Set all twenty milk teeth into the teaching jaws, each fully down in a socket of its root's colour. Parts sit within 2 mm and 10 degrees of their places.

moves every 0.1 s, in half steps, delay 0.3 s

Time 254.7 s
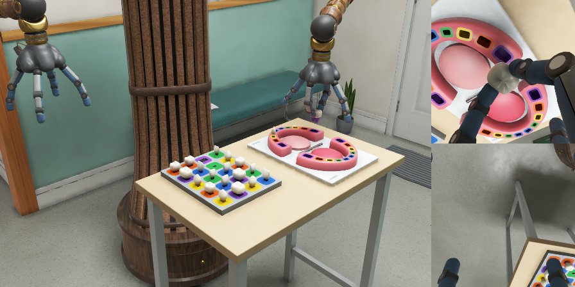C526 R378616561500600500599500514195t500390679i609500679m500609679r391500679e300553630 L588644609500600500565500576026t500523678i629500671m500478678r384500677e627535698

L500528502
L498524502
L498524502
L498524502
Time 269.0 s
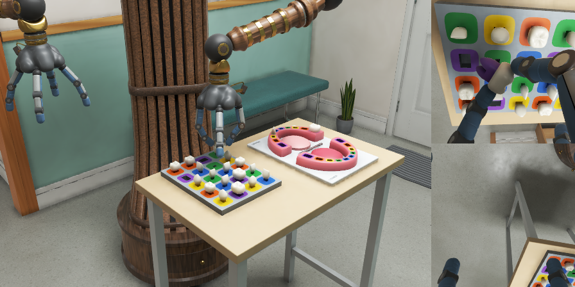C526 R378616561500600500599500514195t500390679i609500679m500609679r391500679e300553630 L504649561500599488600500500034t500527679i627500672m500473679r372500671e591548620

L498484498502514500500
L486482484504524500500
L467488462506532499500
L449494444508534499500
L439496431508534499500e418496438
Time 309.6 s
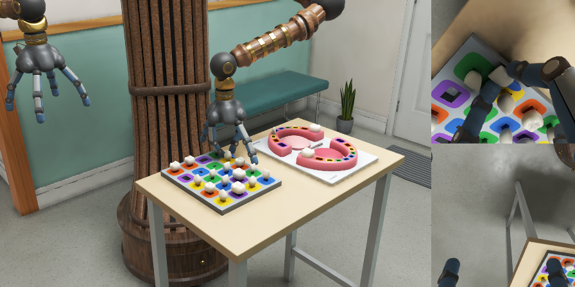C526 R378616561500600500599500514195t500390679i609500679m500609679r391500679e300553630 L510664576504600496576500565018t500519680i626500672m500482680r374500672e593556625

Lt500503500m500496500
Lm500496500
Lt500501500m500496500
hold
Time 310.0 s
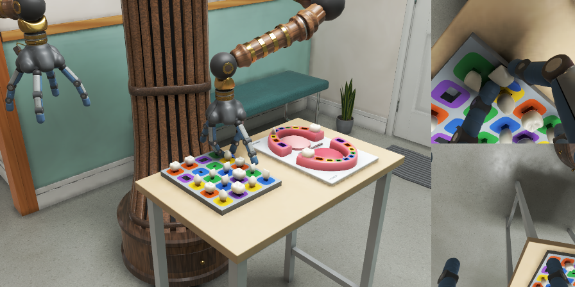C526 R378616561500600500599500514195t500390679i609500679m500609679r391500679e300553630 L510665576504600496576500565022t500522680i626500672m500480679r374500672e593556625

Lm500499501
L500498502
Lm500501500e497494494
hold
L502498502
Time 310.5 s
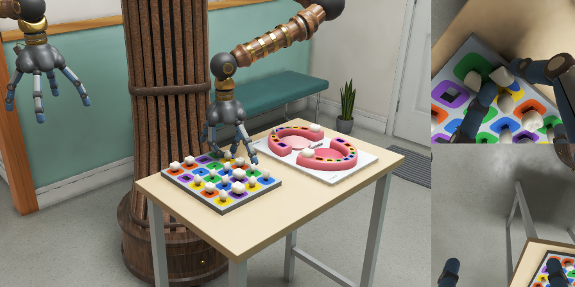C526 R378616561500600500599500514195t500390679i609500679m500609679r391500679e300553630 L510665576504600496576500565027t500524680i626500672m500477679r374500672e593556625

Li510500494r490500494
Lt500499499i514500491r486500490
L500500504496500500500i514500490r485500489
L503500506486500504500i510500492r490500492
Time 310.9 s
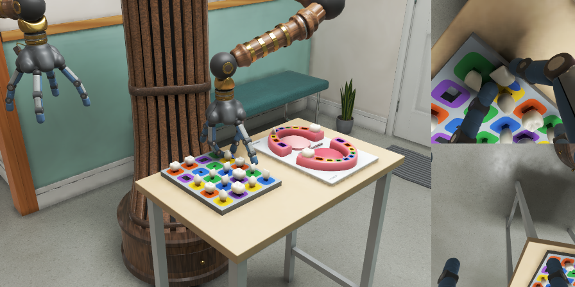C526 R378616561500600500599500514195t500390679i609500679m500609679r391500679e300553630 L510664576504600496576500565027t500524680i626500672m500477679r374500672e593556625

L503502508477502509500i507500494r493500494
L505502509473502511500
L505504511473502511500i503500498
L503504510473502509500
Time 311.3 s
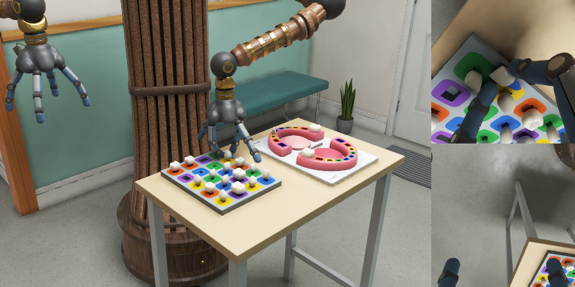C526 R378616561500600500599500514195t500390679i609500679m500609679r391500679e300553630 L510665576503600492576503565026t500523679i641500662m500477679r358500661e595556627

L501504508477502509500
L500502504487500506500
Lr499500500
L500500502
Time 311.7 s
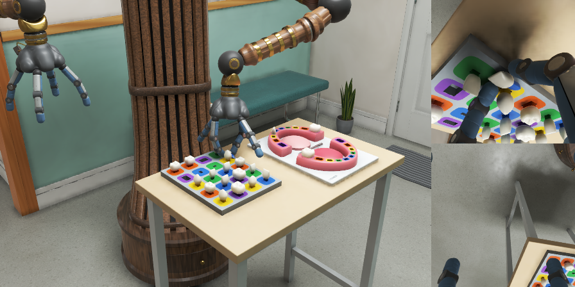C526 R378616561500600500599500514195t500390679i609500679m500609679r391500679e300553630 L511665577495596472576522561026t500523679i646500658m500477679r355500658e602561639

hold
Lt500497500m500503500
Lt500495500m500506500
Lt500495500
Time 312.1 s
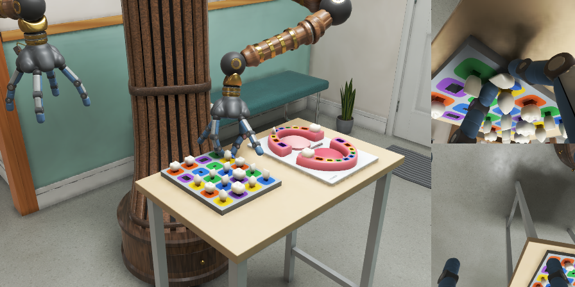C526 R378616561500600500599500514195t500390679i609500679m500609679r391500679e300553630 L511666577492594467576527559026t500523679i646500658m500477679r354500657e604564643

L500500502m500501499
Lt500497498i499500501m500506496r502500502
Lt500496497i495500504m500508495r506500505
Li493500506m500509496r507500506
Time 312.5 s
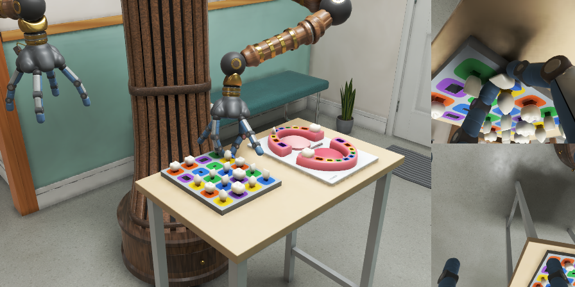C526 R378616561500600500599500514195t500390679i609500679m500609679r391500679e300553630 L511666577492594467576527559020t500519679i646500658m500480680r354500657e604564643

Lt500496498i493500506m500508497r507500506
Li492500506r508500506
Li494500504m500507497r506500504
hold
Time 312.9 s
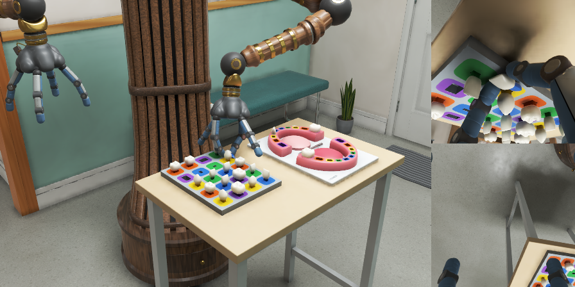C526 R378616561500600500599500514195t500390679i609500679m500609679r391500679e300553630 L510666577492594467576527559019t500519679i641500662m500481679r360500662e604564643

Li496500503r504500503
Li494500504r506500504
hold
Lt500495498i498500501r502500501
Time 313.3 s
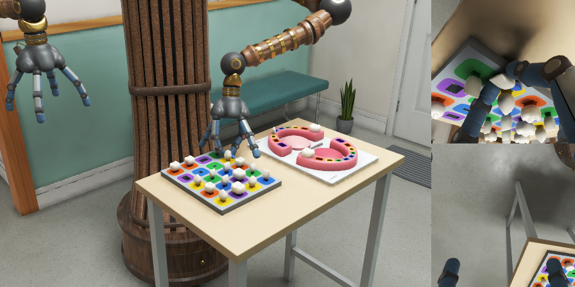C526 R378616561500600500599500514195t500390679i609500679m500609679r391500679e300553630 L510666577492594467576527559019t500519679i634500667m500481679r367500667e604564643

L500498502i498500501r502500501
L500494502
L500490502
L502484502
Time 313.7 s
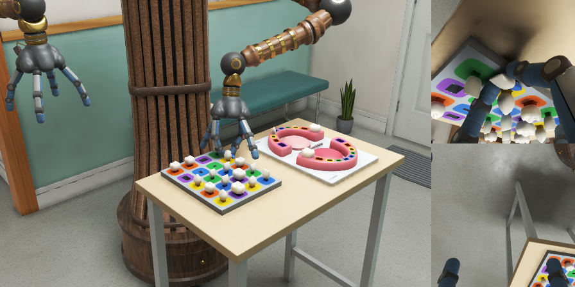C526 R378616561500600500599500514195t500390679i609500679m500609679r391500679e300553630 L510666577492594467576527559018t500519679i628500671m500481679r372500671e604564643

L502476502506498497500e495474476
L500470500515496494500
L500462498523492493500
L500458498529488490500
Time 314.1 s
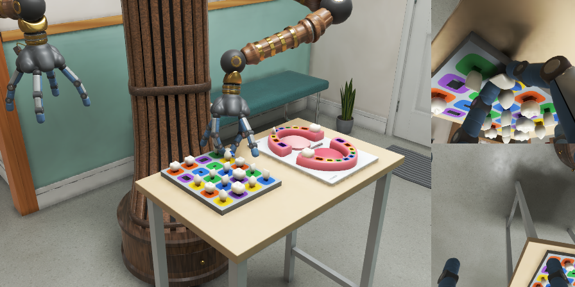C526 R378616561500600500599500514195t500390679i609500679m500609679r391500679e300553630 L511662577493595468575526560018t500519679i627500671m500481679r373500671e604561641

L500458498531488490500
L498462498531490490500
L500474498519494494500
L500490500
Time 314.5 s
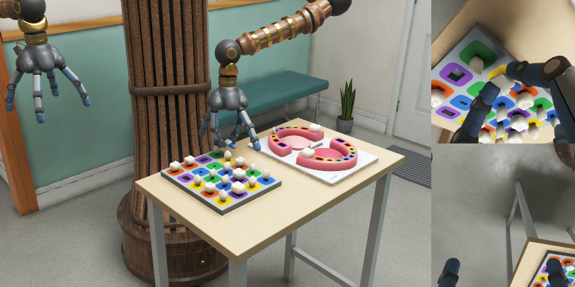C526 R378616561500600500599500514195t500390679i609500679m500609679r391500679e300553630 L511654577501599488572508569018t500519679i627500671m500481679r373500671e599552630

hold
hold
hold
hold
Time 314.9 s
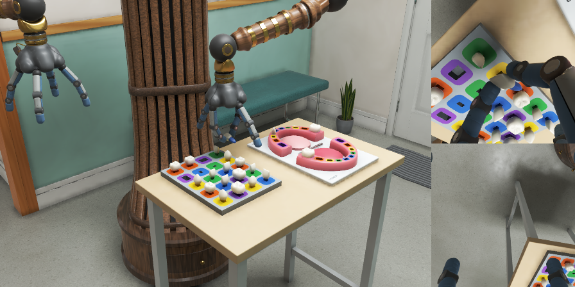C526 R378616561500600500599500514195t500390679i609500679m500609679r391500679e300553630 L510651577504600496570500572018t500519679i627500671m500481679r373500671e596550626

hold
L502500502
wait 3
L497490494500490500500
L492480483500480500500e488494485
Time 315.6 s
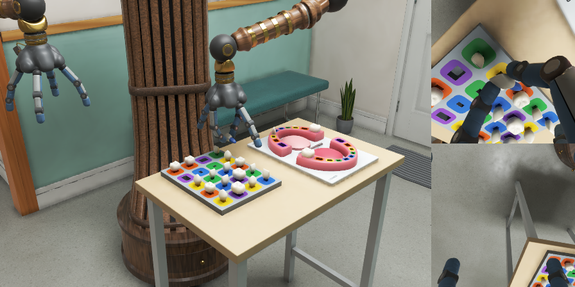C526 R378616561500600500599500514195t500390679i609500679m500609679r391500679e300553630 L511651577504600496570500572018t500519679i627500671m500481679r373500671e596550626

L484480468500472500500
L476484455500468500500
L471488449500468500500
L473492447500466500500
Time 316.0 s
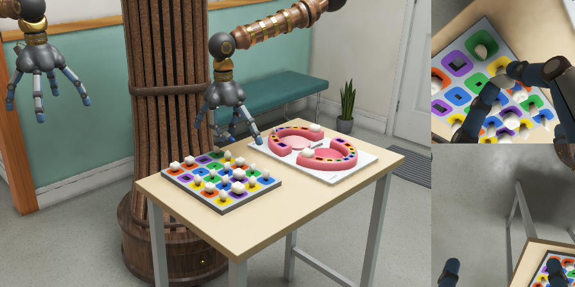C526 R378616561500600500599500514195t500390679i609500679m500609679r391500679e300553630 L509648573505600497560500580018t500519679i627500671m500481679r373500671e594549623

L473496447498466500500e455512465
L473498447498466500500e455508465
L473498449498468500500
L473498449498468500500i499500500m501506497r501500500
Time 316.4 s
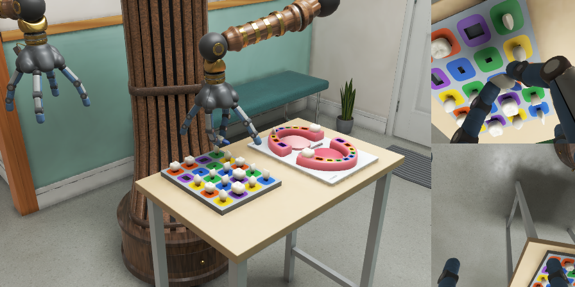C526 R378616561500600500599500514195t500390679i609500679m500609679r391500679e300553630 L503647562505600499540499592018t500519679i627500671m500481679r373500671e587552618

L473498447498466500500
L473498447498466500500
L473498447498468500500e446504469
L473498447498468500500
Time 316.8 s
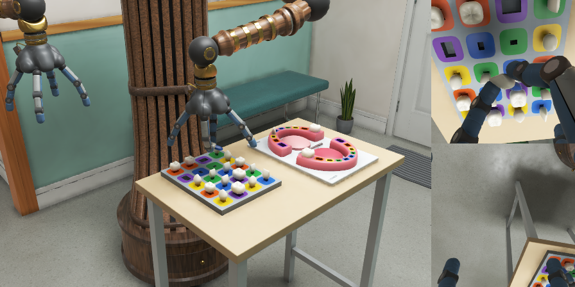C526 R378616561500600500599500514195t500390679i609500679m500609679r391500679e300553630 L497647550505600500515499599018t500519679i626500672m500481679r374500672e578554611

L473498447498466500500
L473500449498466498500
L473500449498468498500
L473500447498468500500e436500474
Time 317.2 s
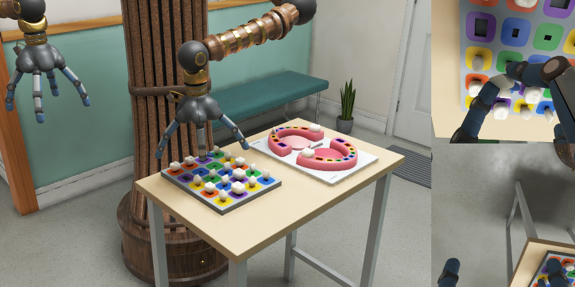C526 R378616561500600500599500514195t500390679i609500679m500609679r391500679e300553630 L491647538505600501489499599019t500519679i626500671m501481679r374500671e566555604

L473502447498466500500
L475504449498466500500
L476512451498468500500
L478518454498468500500
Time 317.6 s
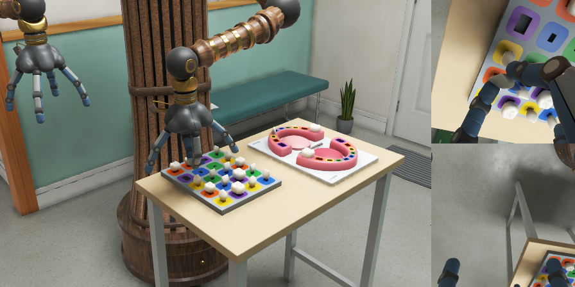C526 R378616561500600500599500514195t500390679i609500679m500609679r391500679e300553630 L484647524505600503460499592019t500519679i626500671m501481679r374500671e550556597

L484524468498472498500
L492526483496478499500
L497516494496488500500
hold
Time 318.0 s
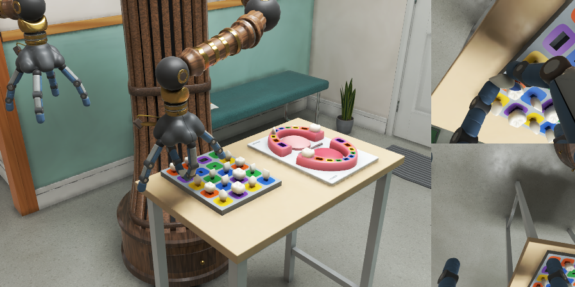C526 R378616561500600500599500514195t500390679i609500679m500609679r391500679e300553630 L479651514505600505441499581018t500519679i626500671m501481679r374500671e538558594

Lm499506497
hold
hold
hold
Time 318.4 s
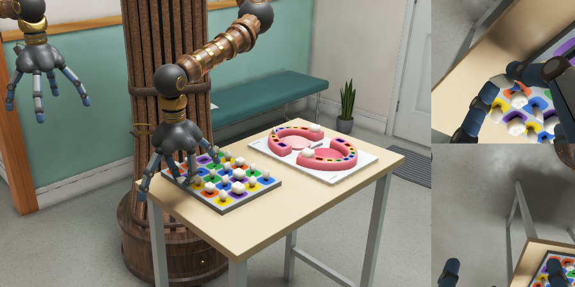C526 R378616561500600500599500514195t500390679i609500679m500609679r391500679e300553630 L478654513505600504435500576018t500519679i626500671m501481679r374500671e533560594

hold
hold
L502496504
hold
hold
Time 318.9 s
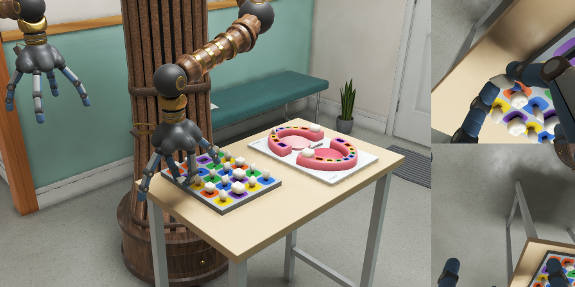C526 R378616561500600500599500514195t500390679i609500679m500609679r391500679e300553630 L478654513505600504435500576019t500519679i626500671m500481679r374500671e533560594

hold
L500516504
L500534504e472514500
L500548504e468520502
L500552502e464524503
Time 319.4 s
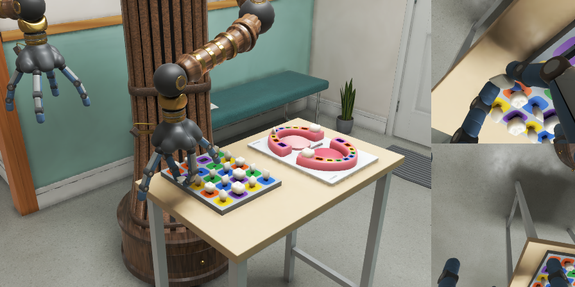C526 R378616561500600500599500514195t500390679i609500679m500609679r391500679e300553630 L478654513505600504435500576019t500519679i626500671m500481679r374500671e533561594

L502544504
L502524504
L509510511
L516500514
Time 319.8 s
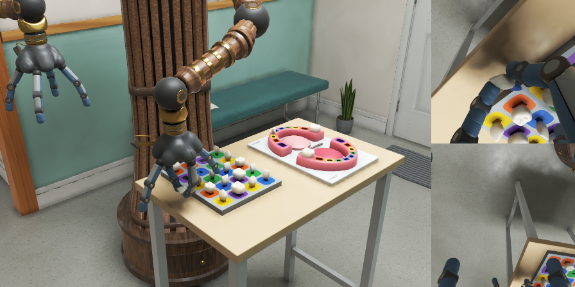C526 R378616561500600500599500514195t500390679i609500679m500609679r391500679e300553630 L478664513505600504435500576019t500519679i626500671m500481679r374500671e529564595

L514496512
L507494507
L507490505500500502500
L507484507498500502500
